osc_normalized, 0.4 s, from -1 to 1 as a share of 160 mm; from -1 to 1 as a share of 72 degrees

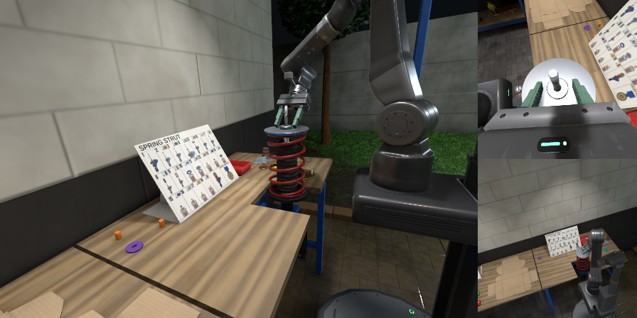R 404 -32 285, 12 70 -71, 99 -17 0, 60. Base. Camera 165 751 418, 47 -83 -30, -88 -47 -8

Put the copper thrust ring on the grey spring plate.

[-0.018, -0.121, 0.054, 0.000, 0.000, 0.000, -0.08, 0.000, 0.000, 0.000]
